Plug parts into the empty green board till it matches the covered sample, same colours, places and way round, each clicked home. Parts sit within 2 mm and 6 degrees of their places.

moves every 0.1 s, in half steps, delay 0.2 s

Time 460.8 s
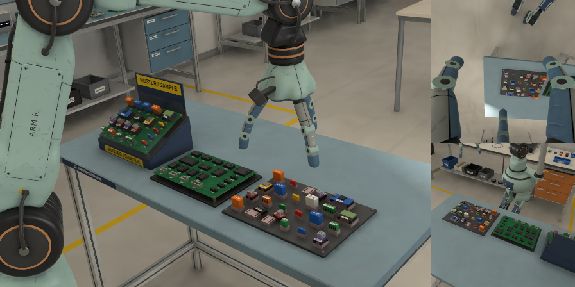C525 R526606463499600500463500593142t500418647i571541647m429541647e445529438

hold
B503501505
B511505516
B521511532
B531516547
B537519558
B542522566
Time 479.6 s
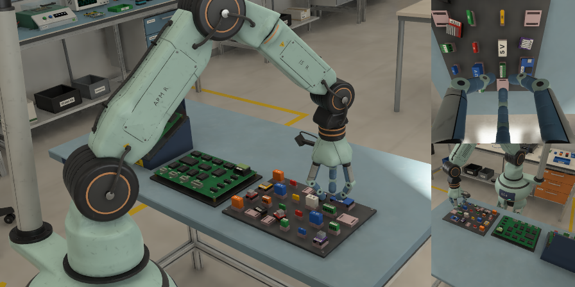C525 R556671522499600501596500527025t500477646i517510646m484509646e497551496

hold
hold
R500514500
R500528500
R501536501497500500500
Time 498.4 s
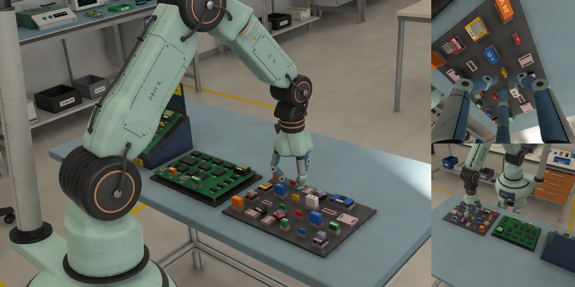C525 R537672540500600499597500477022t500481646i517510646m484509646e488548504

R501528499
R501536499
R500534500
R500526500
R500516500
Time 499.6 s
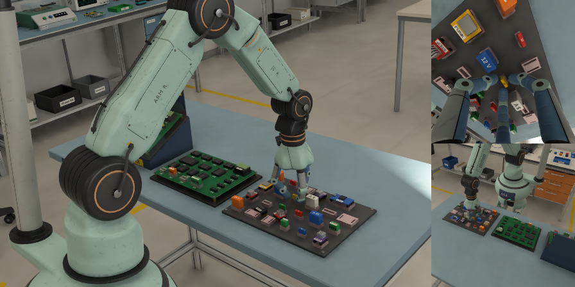C525 R537681540500600499597500476022t500481646i517510646m484509646e491553506

hold
Rt500505500i496498500m504498500
hold
Rt500505500m504498500
Rt500505500i496498500m504497500
Rt500505500i496498500m504497500
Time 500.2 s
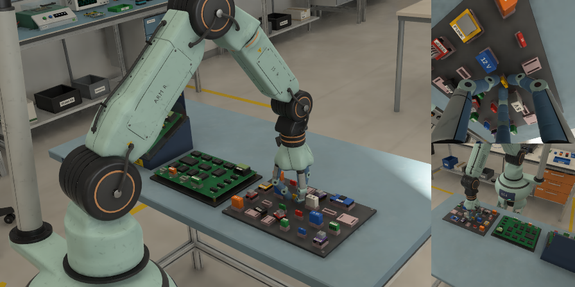C525 R537681540500600499597500476014t500486646i514508646m487507647e491553506

Rt500505500i496498500m504497500
Rt500499500i501500500m505498500
Rt500504497i494496496m506497496
Rt500513492i483490489m516492489
Rt500519489i476486483m522489483
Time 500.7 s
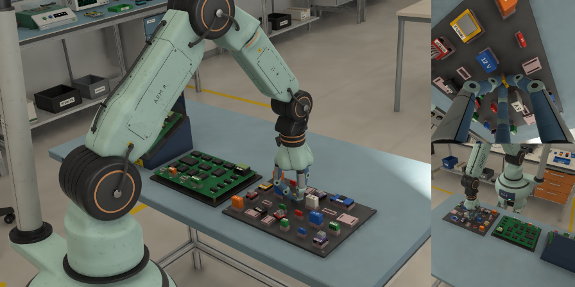C525 R537681540500600499597500476006t500489646i512507646m491504647e491553506

R500496500t500516491m520491486
R500490500t500512494i481488488m516494490
R499476501500496500500t500511494i482488488m516492489
R493462504500488500500
R488458510499472501500
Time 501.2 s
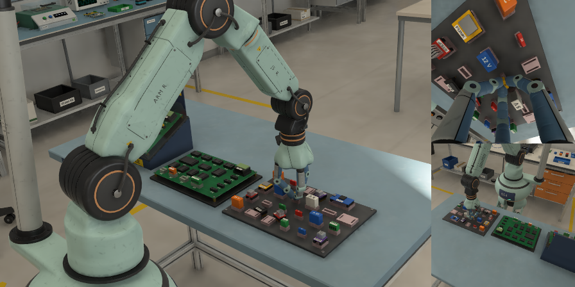C525 R537679540500600499597500477001t500493645i510506646m494502645e490551506

R479466516499454501500
R474478522499438501500
R470490527499424501500t500512493i480488486m518492487
R467498529499418501500t500514491i478486484m521491484
R467500529500418503500t500516490i476485482m523489482
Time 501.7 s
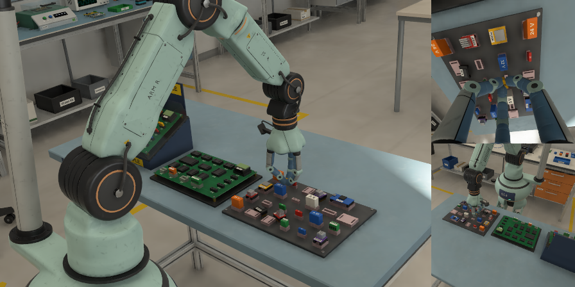C525 R531671545499600499597501525001t500493645i510506646m494502645e485547505

R466500531500418503500t500517489i475484480
R466500531500418503500t500517490m523488482
R464500530500418503500
R464500530503416503500
R466500528503416503500
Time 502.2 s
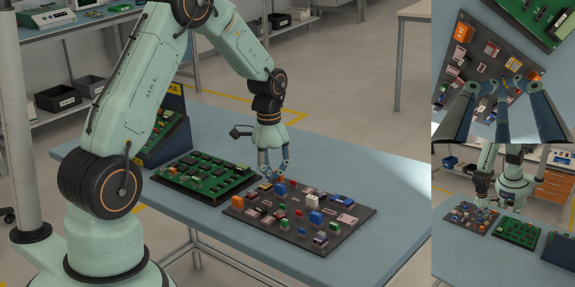C525 R521671553498600498552503586001t500493645i510506645m494502644e481547509

R467498529500416503500
R466498531500418503500
R467500529500418503500
R466500528501418501500
R466500528503418503500
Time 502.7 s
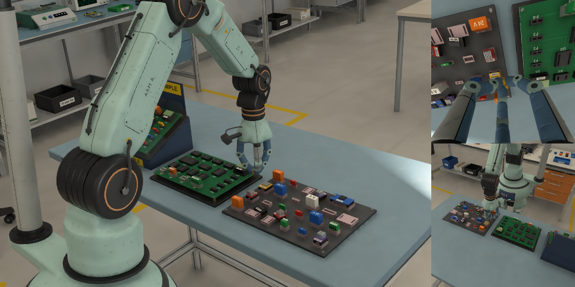C525 R512671561497600497475502597001t500493645i510506645m494502644e477547513

R466500528502418504500
R466500531502416504500
R467504529503420503500
R473512524501430501500
R478516518501448501500
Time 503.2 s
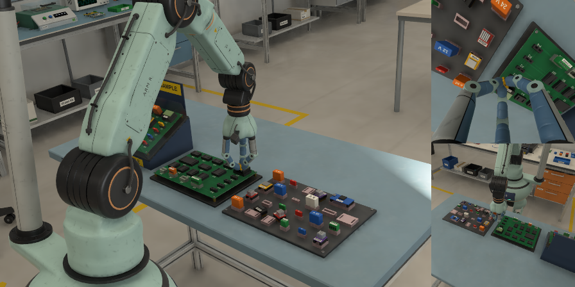C525 R503671569497600497414498551001t500493645i510506645m494502644e473548517

R485518513501466501500
R493514507501480501500t501514491i477487483m520490484
R497508503t501510494i481489488m516493489
hold
hold
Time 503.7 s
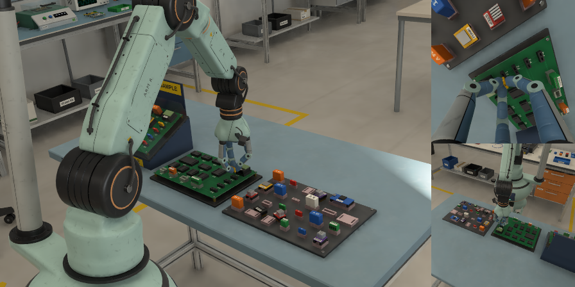C525 R499675572496600497403497524001t500493645i510507645m494502644e473551520

Ri481489487
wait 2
R500500497498498493500
R500502497497498489500
R497504497498498487500
R497504500498498487500
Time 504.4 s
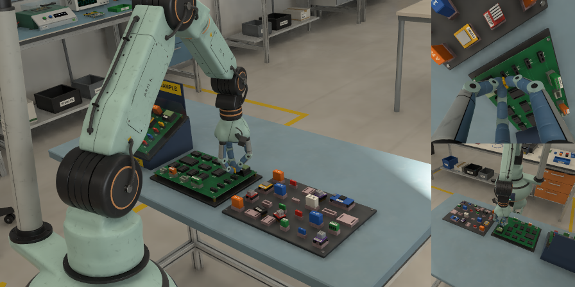C525 R499675572499600496403500523001t500492645i510506646m494502644e472550520

R500508500m517493488
R500512500498500496500
hold
hold
R500502500t501512493i479487485m520492485
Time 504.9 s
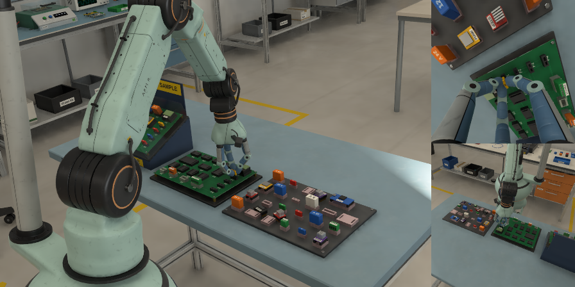C525 R499677572507600495403508522001t500492645i510506645m494501644e470551521

Rt501510495i482489488m518493488
Rt501511494i480488486m519493486
Rt501513493i478487484m521491484
Rt501515491i476486482m524490482
R500502500t501516490i475485480m525489480
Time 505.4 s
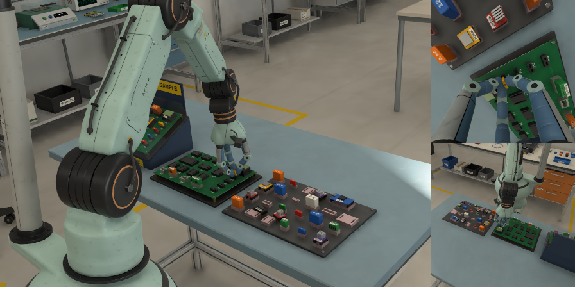C525 R499677572507600495403508522001t500492645i510506645m494501644e471551521

Rt501516490
R500504500501498501500t500518488i475485481m525490480
R500506500
R500510500m523489482
R500516500
R500520500
R501520501
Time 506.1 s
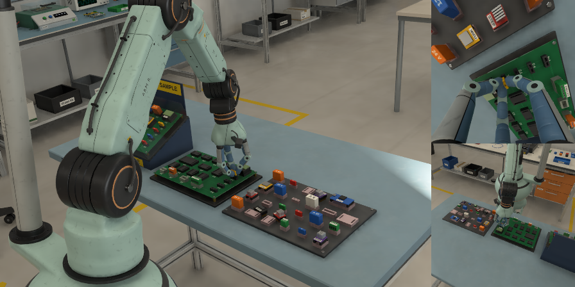C525 R499677572507600496403507521000t500493644i510506645m494502644e471551522

hold
Rm522489483
R501504499
R501496499
R500496500
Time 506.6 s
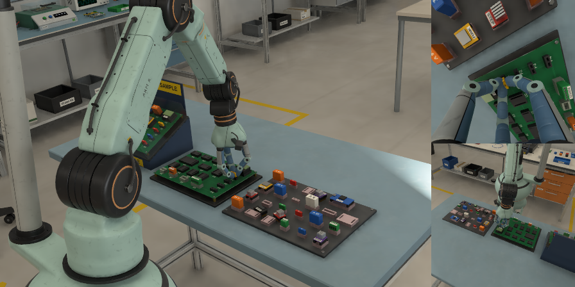C525 R499679572506600495403507521000t500493644i510506645m494502644e471551522

hold
hold
Rt500509495i487492492m512494492
R500496500t500499500i499500500m501500500
Rt500498500i502501500m498501500
Rt500496500i503502500m497502500
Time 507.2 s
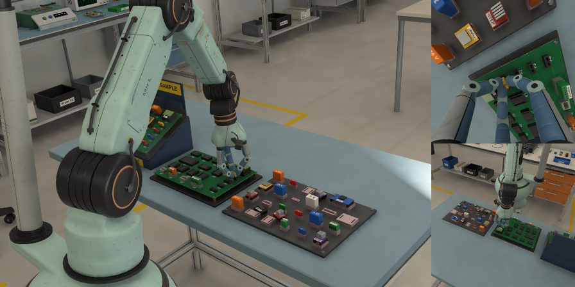C525 R499678572506600495403507521003t500492645i511507646m493502645e471551522

Rt500494500i504502499m494504500
Rt500493501i504502500m493506501
Rt500494502i502501501
Rt500497501m497503502
R500496500
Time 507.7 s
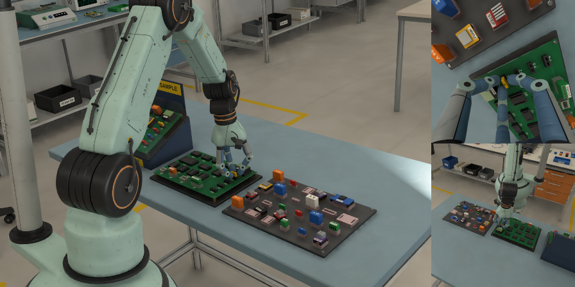C525 R499678572506600495403507521018t500483646i516510646m486507645e471551522

R500490500
R503478497
R507466496
R521466487
R542476476
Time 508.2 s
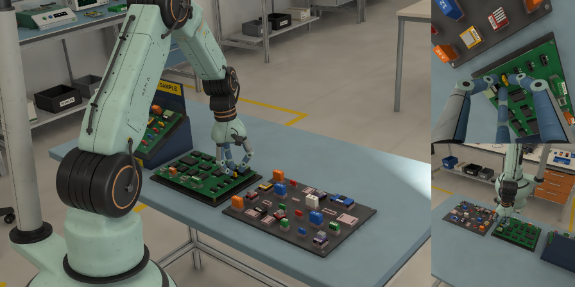C525 R500673571506600495403507521020t500482646i516510647m485509647e470549519

R549490471
R542498476
R525502485
R510502495
hold
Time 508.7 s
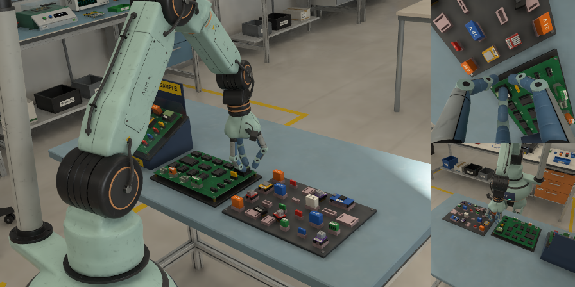C525 R510670565506600496403507521020t500482646i516510647m485509647e474547515

hold
hold
Rt500496502i503501501m497502501
Rt500481506i516509505m484510505
Rt500463506i536520505m464521505
Rt500448499i547527499m453527499
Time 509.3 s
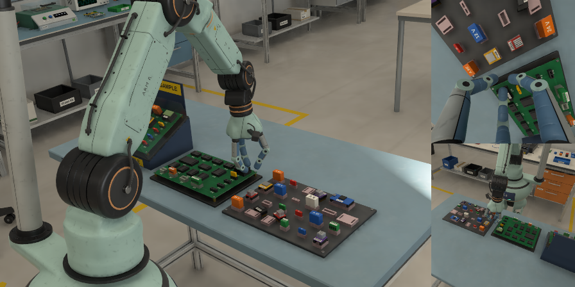C525 R510670566506600495403507521032t500475649i520512649m480512649e474547515

Rt500456495i539522495m461523495
Rt500475494i523513494m477513494
Rt500490496
hold
hold
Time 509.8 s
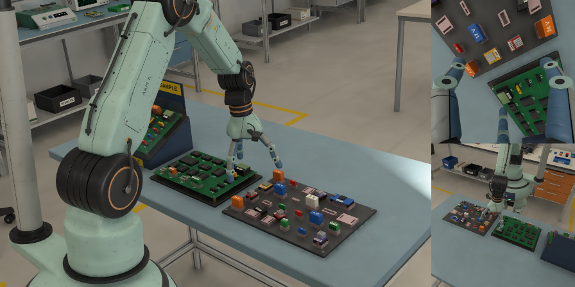C525 R510670566506600495403507521142t500419647i570540647m430540647e474547515

hold
hold
R503494497t500513501i490494500m510494500
R510486493499502501500t500514501
R529488483500508500500t500511500i491495499m509495499
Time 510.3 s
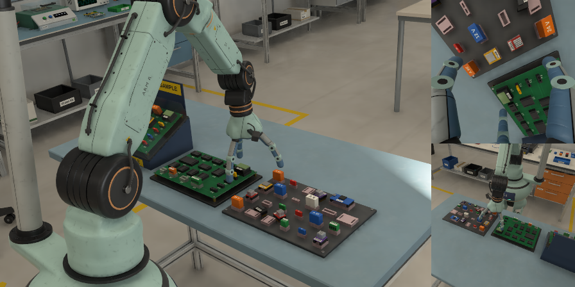C525 R510670565506600495403507521141t500421647i568539647m432539647e474547515

R550494473501514501500t500506499i491495499m509495499
R576496456503520503500t500505500i490495500m510495500
R596498444503526503500t500505500i489494500m510494500
R607500435504530501500t500506500i489494500m511494500
R609502435504530501500t500507500i490494500m510494500
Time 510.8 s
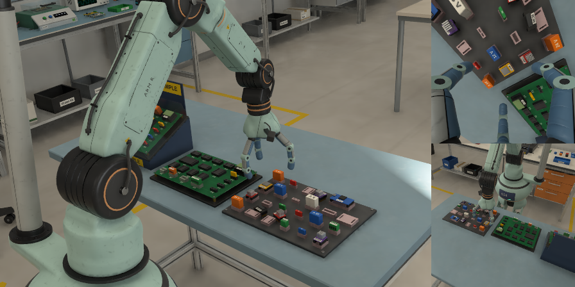C525 R526668556504600496407505536105t500436647i551530647m449530647e481547510

R611500434503530503500t500508500i490494499m510494500
R608502434503530503500t500509500i490494495m510494495
R604506438503528503500t500509500i490494491m510494491
R591512446501526501500t500509500i488493488m512493487
R571524459500520500500t500511495m509495491
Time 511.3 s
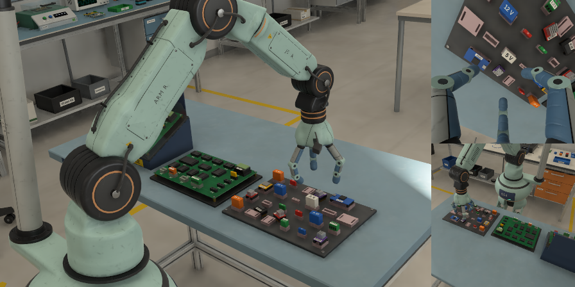C525 R555669539500600499421500561071t500449647i534520642m466520642e496554503

R547534473500512500500t500512491i497498495m503498495
R522530488500506500500t500512488i498499498m502499498
R507522496t500511492i498499499m502499499
R500510500t500507500i493496497m507496497
Rt500495505i499500500m501500500
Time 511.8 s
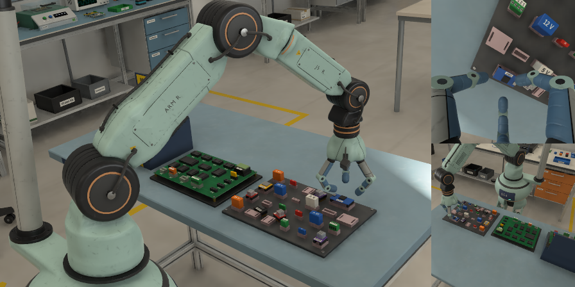C525 R567675532499600500428499569045t500468635i526515632m474515632e504562501

Rt500498501i501501501m499501501
Rt500502495
Rt500504495i497498498m503498498
Rt500507496i490494495m510494495
Rt500499499i500499500m500499500
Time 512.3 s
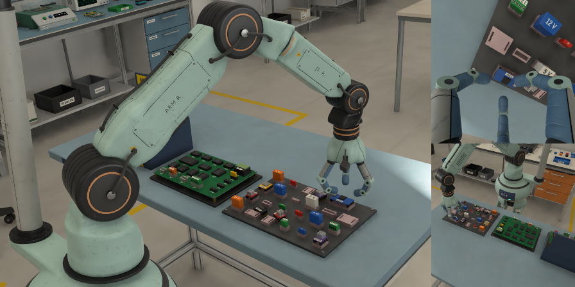C525 R566676532499600500428499569041t500470634i524514632m476514632e504562501

Rt500500499i505502502m495503502
R500504500
R500514500
R500524500
R500530500
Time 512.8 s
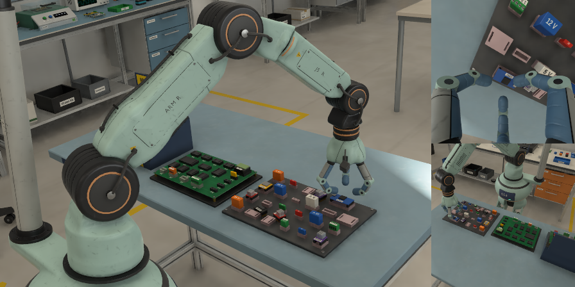C525 R566677532499600500428499569042t500471632i525514632m475515632e505562501

R500530500
R500524500
R500514500
R500506500
hold
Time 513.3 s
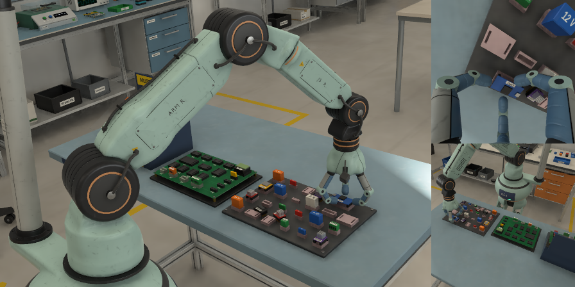C525 R566684532499600500428499569042t500471632i525514632m475515632e507566503

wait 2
Rt500506500i496498500m504498500
hold
Ri496498500m504498500
Rt500503500i496498500m504498500
Rt500497500i496498500m504497500
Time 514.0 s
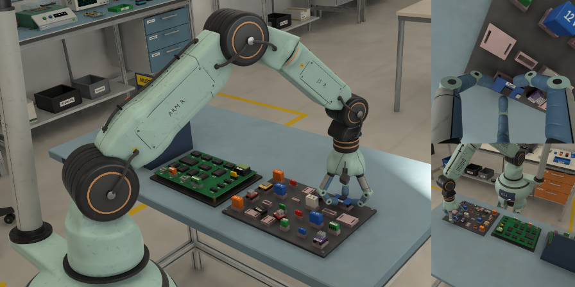C525 R566684532499600500428499569034t500476632i522513632m478513632e507566503

Ri496498500
Rt500499500i499500500m500499500
Rt500504499i496498498m504498498
Ri496498497
Rt500504499i495498498m505498498
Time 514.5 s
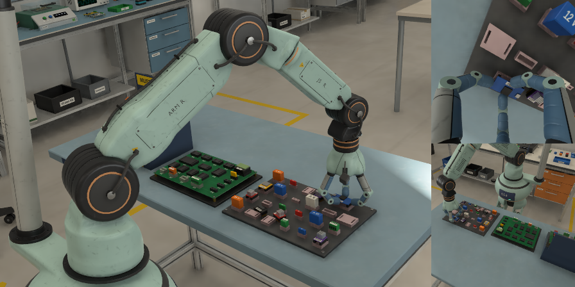C525 R566684532499600500428499569031t500475632i519511633m480511633e507566503

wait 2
R500498500
R500490500
R494476503
R485458510
R467450524
